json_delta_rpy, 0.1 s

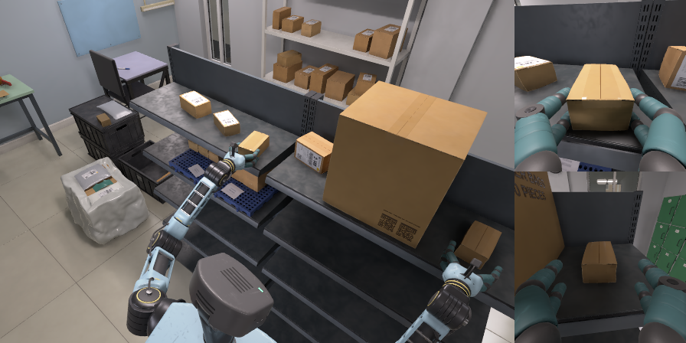R 536 -525 399, 92 -34 -18, -35 -94 0, 102, tips 19 -59 131, 19 59 131, -19 59 131, -19 -59 131. L 779 277 356, 98 -11 -17, -11 -99 0, 72, tips 19 44 131, 19 -44 131, -19 -44 131, -19 44 131. Base. Camera -174 -181 1161, 70 30 -65, 41 -91 1

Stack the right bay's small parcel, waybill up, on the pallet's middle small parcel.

{"right": {"position": {"x": 13.8, "y": -4.0, "z": -7.8}}, "left": {"grip": 0.51}}
